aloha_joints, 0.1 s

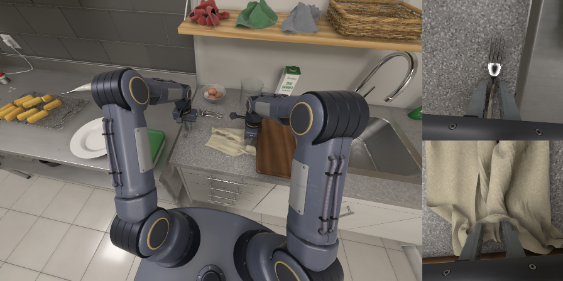R joints -32 50 -22 85 -3 54 108, 520 -70 27, 0 0 -100, 100 0 0, 27. L joints -4 43 -10 82 -16 55 6, 550 244 16, 0 0 -100, 0 100 0, 17. Torso joints 540. Base. Head 11 54. Camera 46 15 635, 58 12 -81, 20 -98 0
[-0.073, 0.758, -0.179, 1.424, -0.276, 0.963, 0.104, 0.15, -0.562, 0.865, -0.392, 1.476, -0.053, 0.944, 1.885, 0.25, 0.540, 0.000, 0.000, 0.000, 0.199, 0.937]

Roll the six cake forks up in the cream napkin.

[-0.076, 0.752, -0.179, 1.421, -0.275, 0.973, 0.104, 0.15, -0.565, 0.859, -0.393, 1.474, -0.053, 0.952, 1.886, 0.25, 0.541, 0.000, 0.000, 0.000, 0.199, 0.937]
